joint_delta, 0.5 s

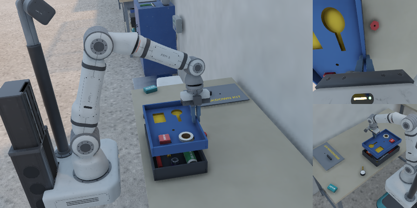R joints -5 11 107 -11 63 -80, 517 -2 150, -1 -17 -99, 100 0 -1, 8. Torso joints 379. Base. Camera 255 -990 813, 9 86 -49, 99 -14 -7

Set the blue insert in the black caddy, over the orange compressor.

R500510509498488504492
